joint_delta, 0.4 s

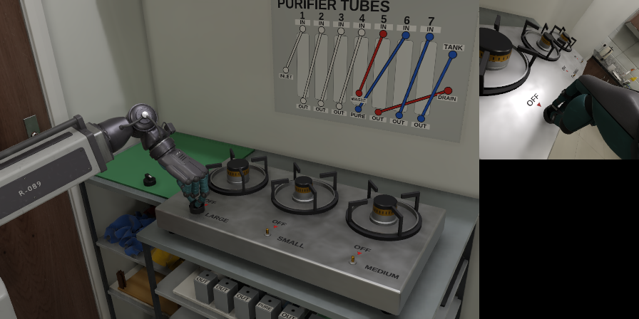R joints 16 99 6 -35 -82 65, 541 -248 111, 1 -3 -100, 14 -99 3, 6, tips 16 36 121, 23 59 122, 5 56 122, -8 29 64, -17 31 56. Torso joints 579. Base. Camera -216 -939 706, 73 53 -44, 56 -82 -7

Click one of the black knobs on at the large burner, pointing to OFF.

R500485500498510507494t502520492i499492498m501491496r499501499l501500501 T499 B500500500
